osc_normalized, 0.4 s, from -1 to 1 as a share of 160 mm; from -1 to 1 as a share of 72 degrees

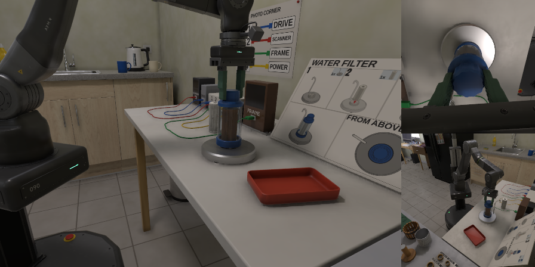R 629 173 942, 0 0 -100, -65 -76 0, 45. Camera 737 -453 1033, -28 91 -31, 95 30 1

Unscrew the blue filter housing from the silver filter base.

[-0.001, -0.001, 0.003, 0.002, 0.003, 0.636, -0.04]
